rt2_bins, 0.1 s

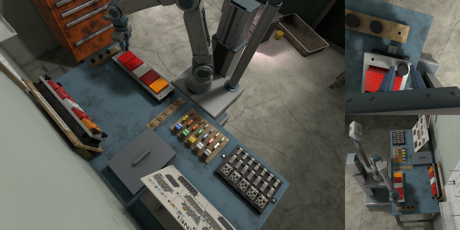R 278 -380 77, -1 0 -100, -94 -33 0, 31. Base. Camera 713 376 873, -36 -30 -88, -71 70 5

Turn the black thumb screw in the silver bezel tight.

0 128 128 128 128 128 128 182 128 128 128
